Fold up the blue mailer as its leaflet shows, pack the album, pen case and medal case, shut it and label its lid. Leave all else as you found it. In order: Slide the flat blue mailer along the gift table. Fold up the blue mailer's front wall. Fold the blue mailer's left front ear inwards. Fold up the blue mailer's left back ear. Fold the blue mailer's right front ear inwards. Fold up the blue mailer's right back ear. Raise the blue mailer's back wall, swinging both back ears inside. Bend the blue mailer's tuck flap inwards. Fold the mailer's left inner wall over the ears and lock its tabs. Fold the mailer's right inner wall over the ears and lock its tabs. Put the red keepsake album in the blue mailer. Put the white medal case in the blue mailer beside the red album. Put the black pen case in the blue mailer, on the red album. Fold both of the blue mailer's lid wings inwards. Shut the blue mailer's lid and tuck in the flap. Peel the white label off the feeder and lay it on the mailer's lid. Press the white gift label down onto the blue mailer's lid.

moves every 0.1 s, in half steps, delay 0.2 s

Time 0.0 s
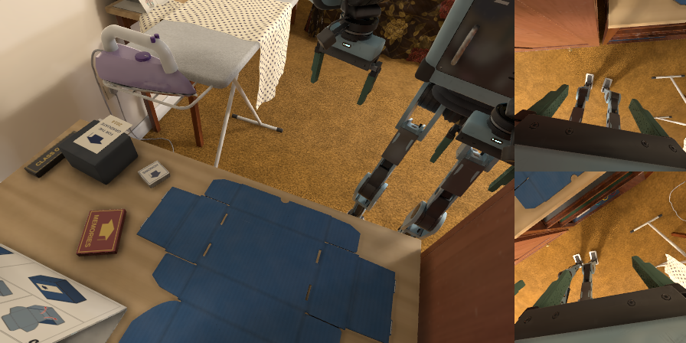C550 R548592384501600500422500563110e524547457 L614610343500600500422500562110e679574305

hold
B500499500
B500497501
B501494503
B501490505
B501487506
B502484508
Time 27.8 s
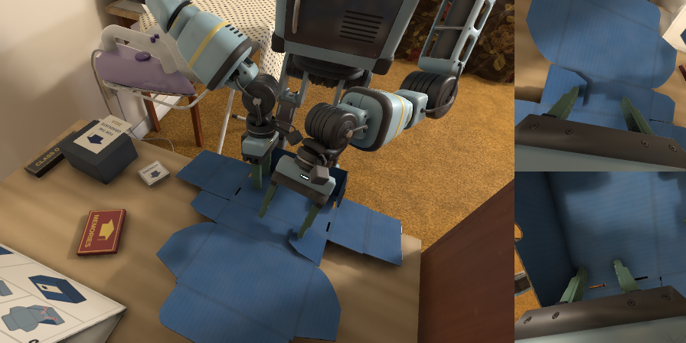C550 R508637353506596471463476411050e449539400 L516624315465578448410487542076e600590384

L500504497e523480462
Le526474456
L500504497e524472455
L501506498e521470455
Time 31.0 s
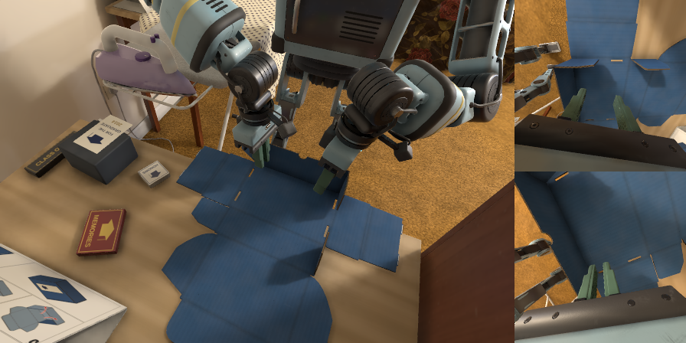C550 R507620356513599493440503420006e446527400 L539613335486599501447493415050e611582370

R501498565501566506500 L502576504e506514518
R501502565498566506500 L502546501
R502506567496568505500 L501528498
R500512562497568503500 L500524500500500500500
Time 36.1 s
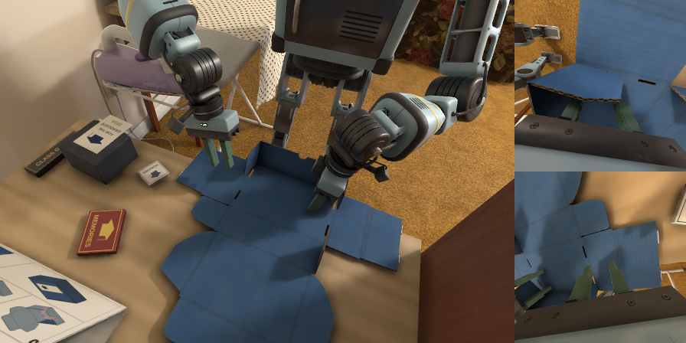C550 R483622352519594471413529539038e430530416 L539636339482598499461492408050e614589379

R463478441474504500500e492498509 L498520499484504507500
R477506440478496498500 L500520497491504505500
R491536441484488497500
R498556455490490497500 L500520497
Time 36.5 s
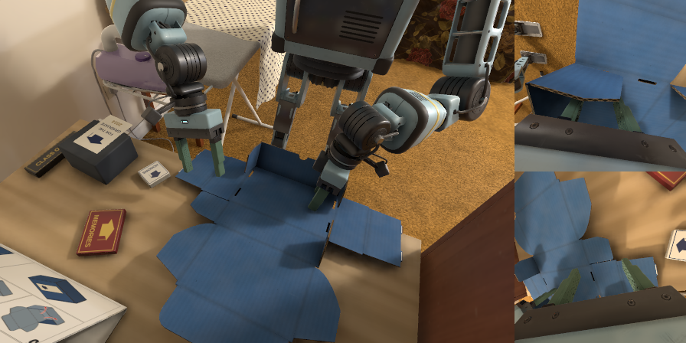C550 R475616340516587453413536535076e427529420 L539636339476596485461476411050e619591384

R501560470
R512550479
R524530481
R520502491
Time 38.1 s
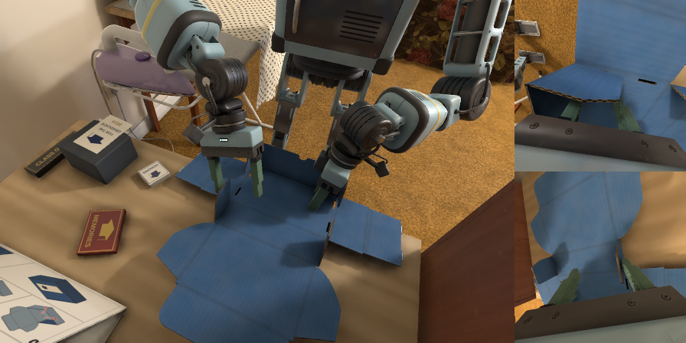C550 R496614327514586451410532531076e440533406 L539636339475596485461476411050e620592384

R534542471507504516500
R522542477505504512500
R512536482504502508500
R506522489
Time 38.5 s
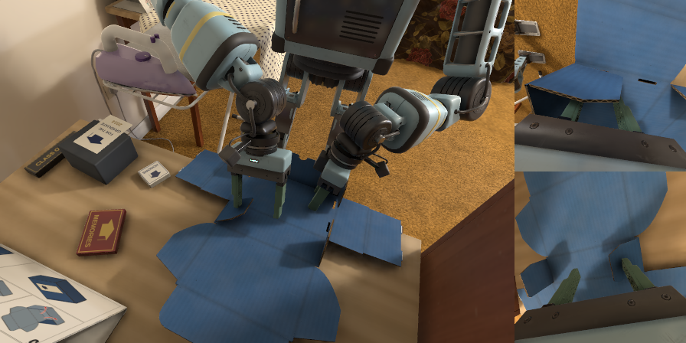C550 R505622321500590456408518536076e455535395 L539636339475596485461476411050e620592384

hold
R500504497500500500500
hold
hold
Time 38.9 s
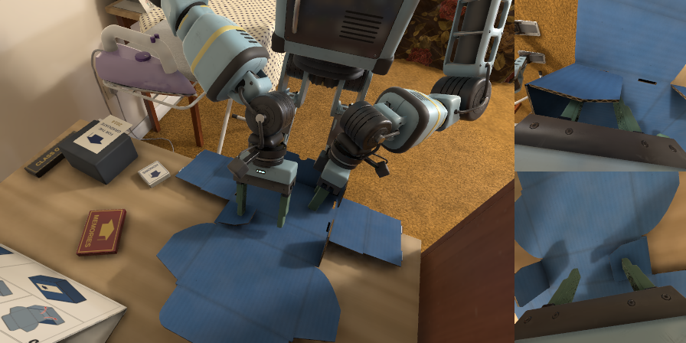C550 R506625319497590457408515536076e461538393 L539636339475596485461476411050e620592384

hold
hold
R480480509505500494500
R461464519512500489500e449464518 L500520497501502498500
R445478517521500494500 L500522497507502495500
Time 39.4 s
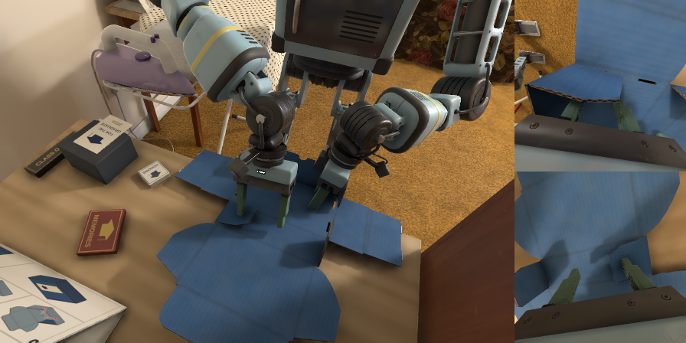C550 R506625320498590457408515536076e461538393 L539636339475596485461476411050e620592384

R443512515529500503528 L501522498516502493500
R446530531526502509500 L501522498520502491500
R457536552521502512500 L501522498520500491500
R473538574514502511500e479500513 L501524498520500491500
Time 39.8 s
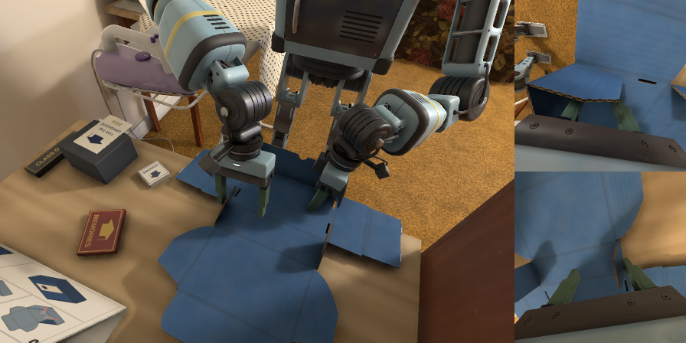C550 R495623324499596472408510539086e455534395 L539636339478597492460484410050e618591382

R493536585508502509500e474498515 L501518498520500491500
R514536584e477506515 L501494496
R527536577502500501500e484514513 L499466486503500497500
R522528552 L485458449494500495500
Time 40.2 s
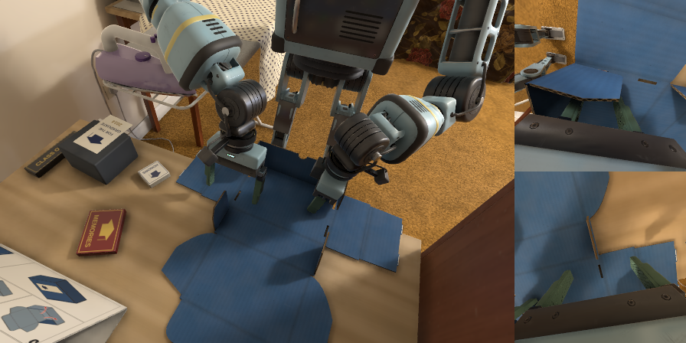C550 R491630341492598480409500541104e450535398 L539636339485599507460500408050e612588378

R511524527 L472474415491500492540e448450450
R504526511 L467496398490500490540e435440447
R502524501 L473502397490500490540e427436453
R500520500 L480504414492500488528e431438464
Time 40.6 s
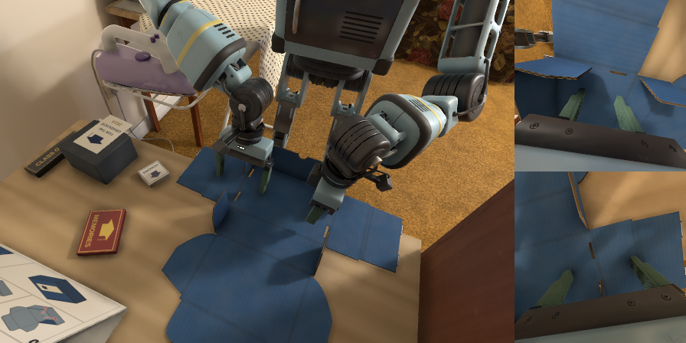C550 R495636350492598481408500540104e448538400 L535629326489599503460498408061e605582371

R500522500 L485504430495500491500
R500526500 L487508437496500492500
R500530500 L500506446495500493500
L527512468
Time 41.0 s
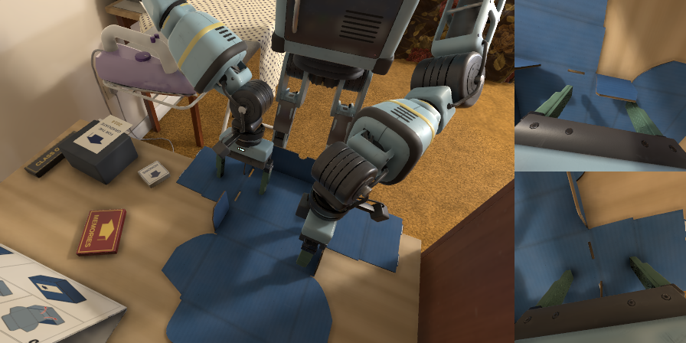C550 R495637350492598480408500540103e449539400 L531630309497600498459497409096e590569363

L540516492498500499493
L533510517
L519494531
L511476530
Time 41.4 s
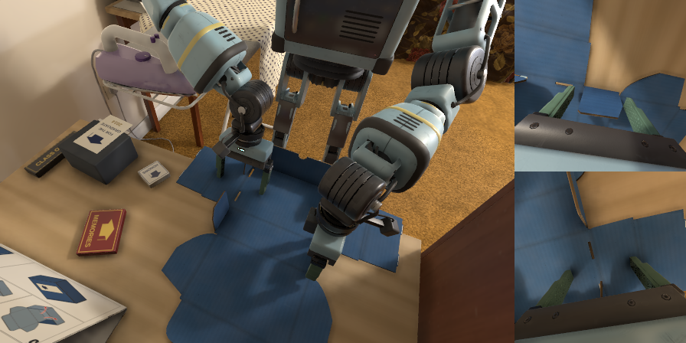C550 R495637350492598481408500540103e449539400 L537632305499600496459496409089e588565361

L510468529
L513466531506500499500
R497530500 L513466534507500498500
L515470538508500496500
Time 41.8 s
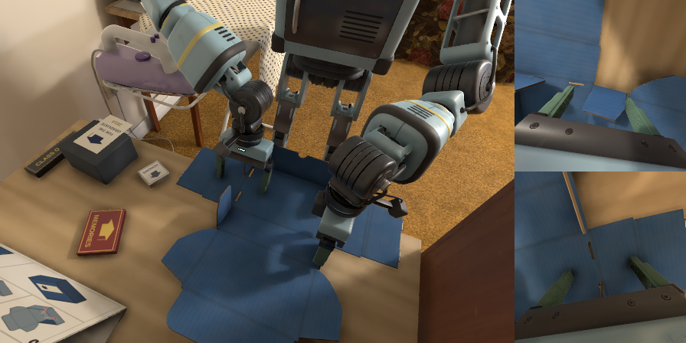C550 R495637350493598480408501538104e449539400 L539627310499600495459495409091e598572363

L515476541512500495500
L517480542515500494500
L517486545516500493500e514506501
L519492547515500494500
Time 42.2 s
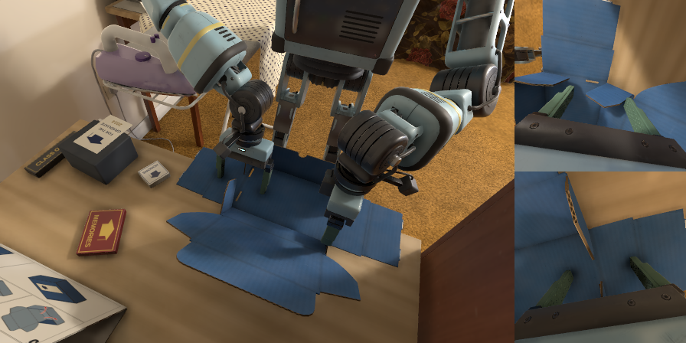C550 R495637350493598480407501538104e449539400 L543619318501600500460500408091e603574364

L520500545512500495500
L518510544
R497522500 L513518534500500500492e530516514
R497506500 L506520515492500504500e531512510
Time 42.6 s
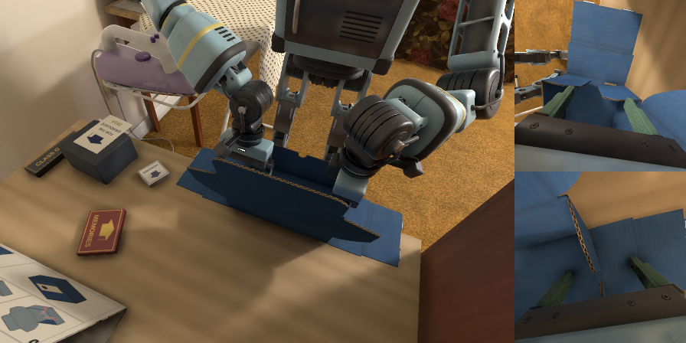C550 R495637350492598480407501538104e449539400 L547617327503600507460507409090e607577365

R497498500502506501460 L498520499492500504484
R497498500500506500460 L496526492495502503500
R497498500500504500460 L498524493
R500500500500502500460 L500522500500500500500
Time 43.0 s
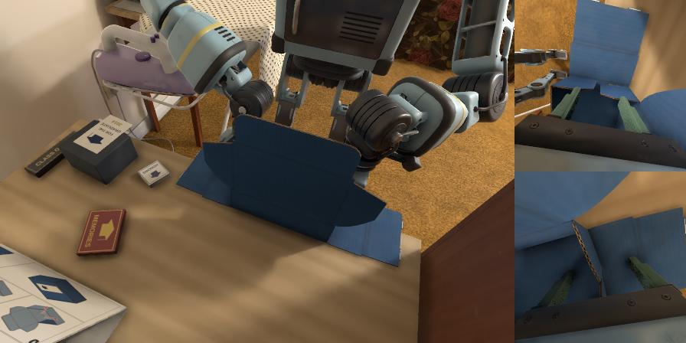C550 R495636350492598481408500539093e449538400 L547619329501600500460501408068e612580367

R501502498500500500460
R500502497500500500460
R498502499500500500460
R498502499500500500460
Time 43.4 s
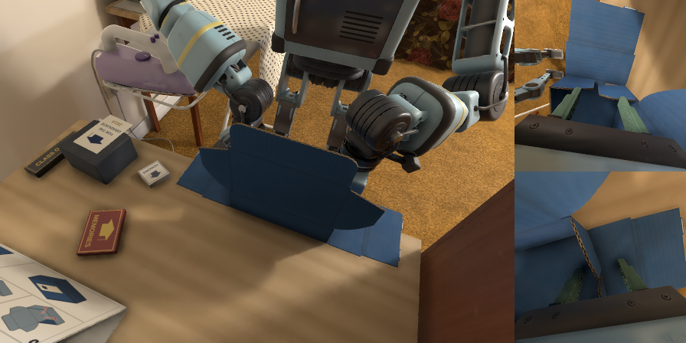C550 R495636350492598481408500540055e449538400 L547619328500600498459498409067e612580367

R500502500500500500466
hold
R500508500
R498518499
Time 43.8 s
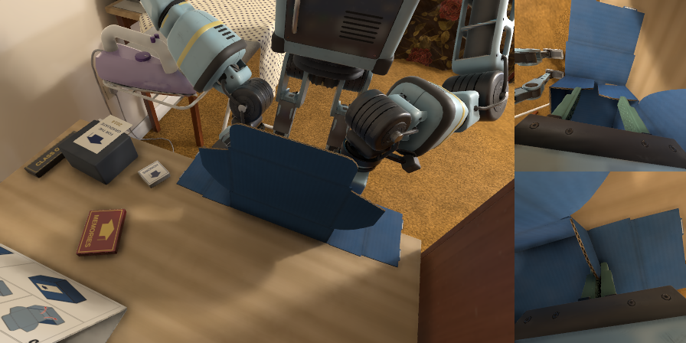C550 R495636350492598480408501540004e449538400 L547619328500600498459498409067e612580368

R497524500
hold
hold
hold
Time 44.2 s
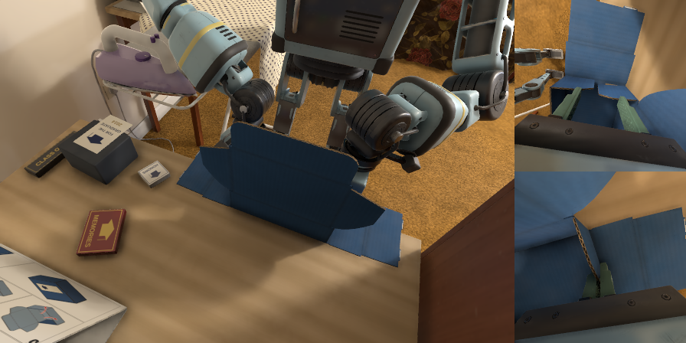C550 R496636350492598480408501540003e449539400 L547620328500600498459498409065e612579368

L500488503503500500500
L499454507500498503500
L493418515487496513500e530484486
L491406526476494519490e543486489
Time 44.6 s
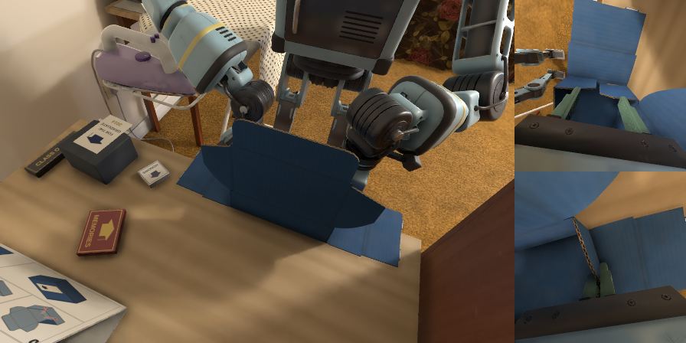C550 R496637350492598480408501540003e449539400 L547617329500600499459499409068e612580368

L486402527472494521500e528492494
L479402519475496518500e502492491
L472402500478498511500e474478478
L465406486482498503500e457462467
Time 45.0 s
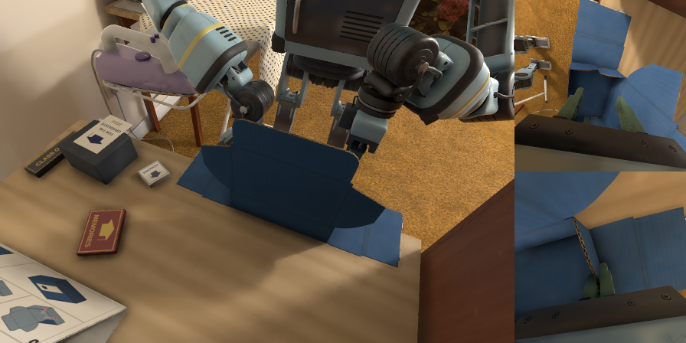C550 R496637350492598480408501540003e449539400 L545596334486597481465477409058e618578366

L458406478484498500500e454438452
L458410473487498497500e461418444
L456424459490500497500e457424454
L452442445491500498500e455440470
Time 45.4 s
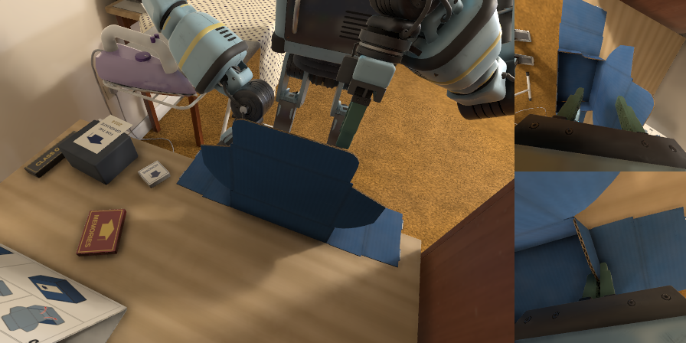C550 R496637350492598480408501540003e449539400 L538575331484593467467464413058e611569358

L458492444496500499500e469470487
L468534450497500500500
L483564470
L495570491
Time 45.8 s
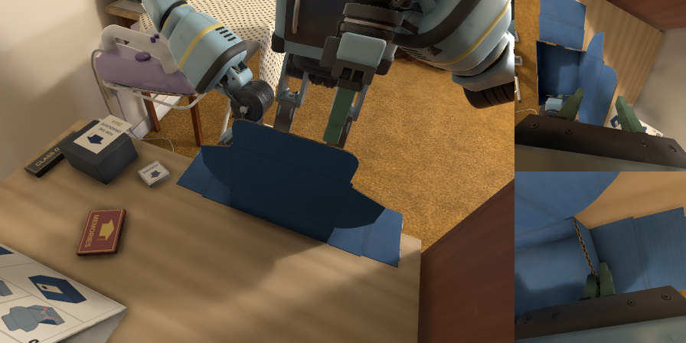C550 R496637350492598480408501540003e449539400 L529567321486592463466460415058e602556351

L500548500
L500520500
hold
hold
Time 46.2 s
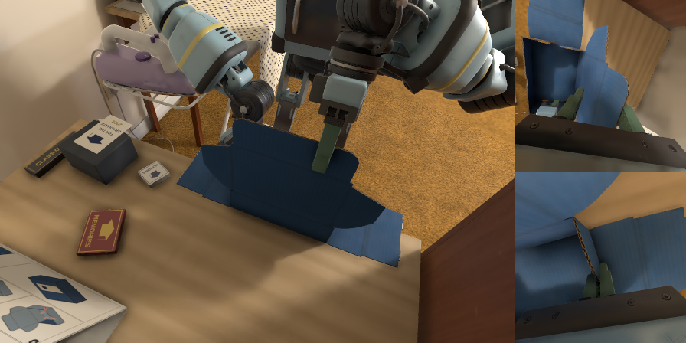C550 R496637350492598480408501540003e449539400 L527578319485591462466459415058e603561354

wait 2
L500504497497500500460
L498504496495500503460
L498504496493500502460
L498506496493500502460
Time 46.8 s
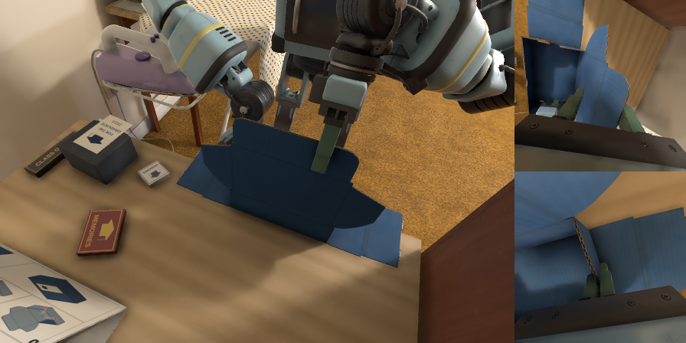C550 R496637350492598480408501540003e449539400 L527578319485591461466458415058e604561354

L497506497493500502471
L496506492489500504500
L492508478470500511500
L488514467452500520500e544524513
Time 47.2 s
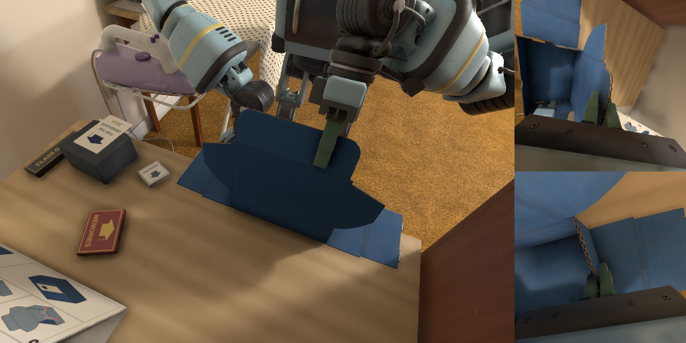C550 R496637350492598480408501540003e449539400 L527579319483589457467454418003e605563355

L486520463443500523500e547532518
L485524459441500524500e537548533
L485530459444500524500e525566552
L485532462449500521500e512572564
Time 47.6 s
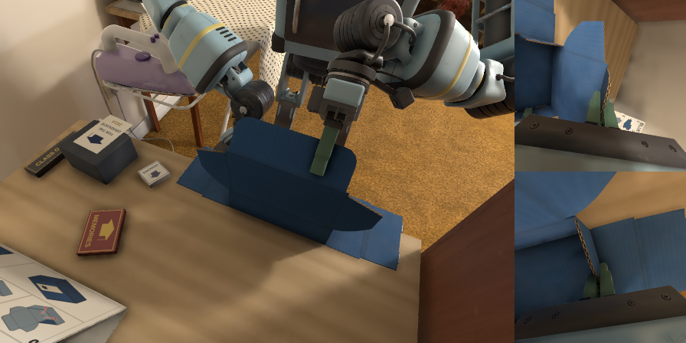C550 R496637350492598480408501540003e449539400 L525580314473569432474427436002e612567357

L485534462452500520500e501570571
L485534464456500518500e492560566
L492526478474500510500e491536542
hold
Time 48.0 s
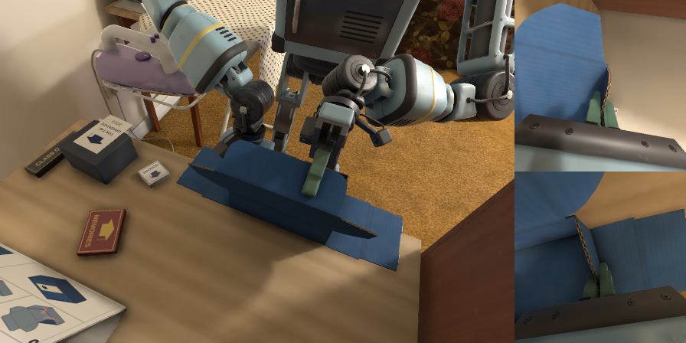C550 R496637350492598480408501540003e449539400 L522585305465529411489404473002e616581370

L501512498
hold
L502510501505500497524
L507502511520498491500e495506506
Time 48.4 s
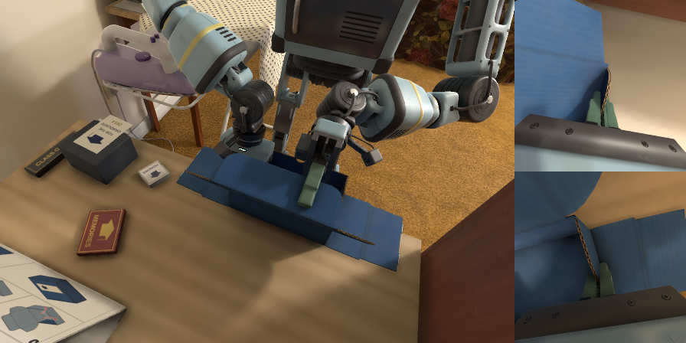C550 R496637350492598480408501540003e449539400 L521587303464516408494401485002e614586375

L511486525536498485500e489502504
L515470538540500483500e489492491
L518458551537500486500e488486483
L523450563534500487500e484486484
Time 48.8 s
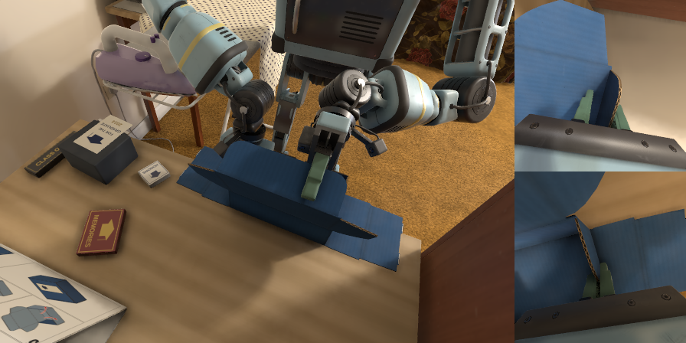C550 R496637350492598480408501540003e449539400 L522586306466530411489405472027e614586376

L531444572528502484500e484486484
L546468561523514472500
L560502544520526460500e540474468
L567530522515534453500e565468465
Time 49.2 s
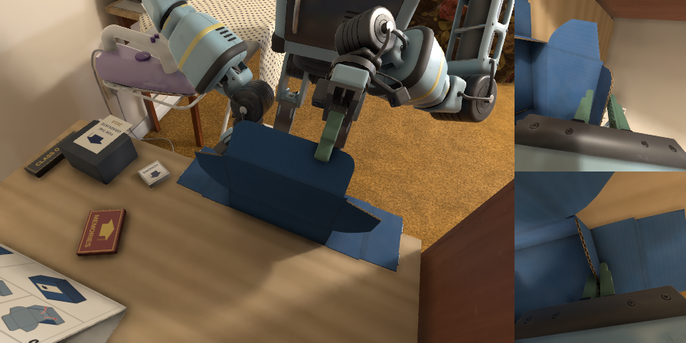C550 R496637350492598480408501540003e449539400 L528575319469554422479416450026e611584372

L568548509511540449473e574470476
L571562504505542450500e583474488
L573566506499544450500
L575574510494546454500
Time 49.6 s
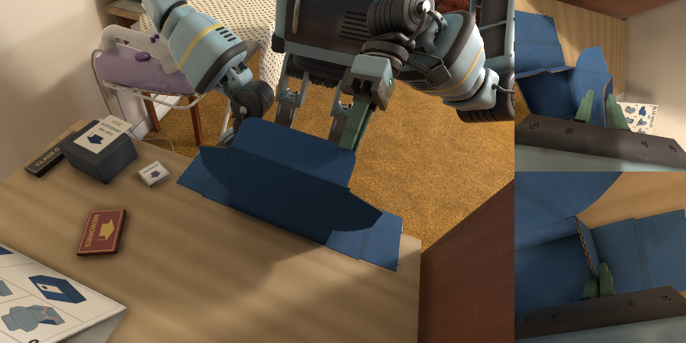C550 R496637350492598480408501540003e449539400 L541579326472571435443434452017e623578367

L574574514487546459500
L574578520482544462500
L573578521480546465500
L573578521480544468500e593464535
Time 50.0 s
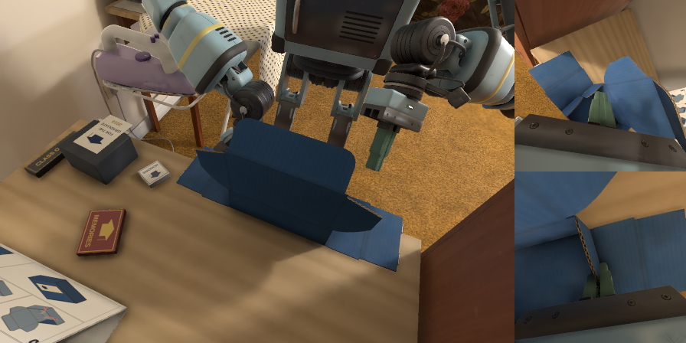C550 R496637350492598480408501540003e449539400 L557594328477577440412458479000e643574368

L573580521479542469500
L566582526478536474500
L560582531475530480500
L556584533474524484500
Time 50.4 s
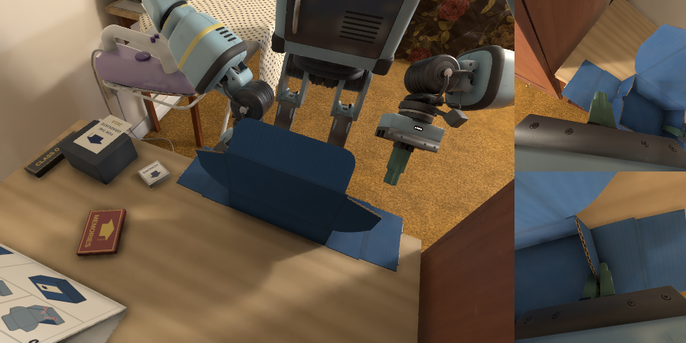C550 R496637350492598480408501540003e449539400 L573611333476572435403481516000e663567376

L549578532476518488500
L529550521485510493500
L509518508
hold
